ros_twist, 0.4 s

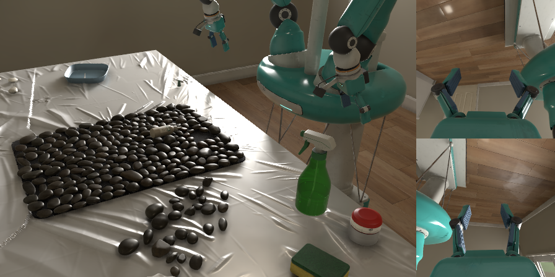R 227 -391 812, -32 -9 -94, 26 -97 0, 62. L 226 391 842, -33 9 -94, -26 -97 0, 96. Camera 1142 1196 1404, -42 -76 -49, -88 47 2

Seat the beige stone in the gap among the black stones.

right_twist: {linear: {x: -0.001, y: -0.002, z: -0.087}, angular: {x: 0.00, y: 0.00, z: 0.00}}
right_gripper: {position: 0.062}
left_twist: {linear: {x: 0.001, y: 0.000, z: -0.087}, angular: {x: 0.00, y: 0.00, z: 0.00}}
left_gripper: {position: 0.096}
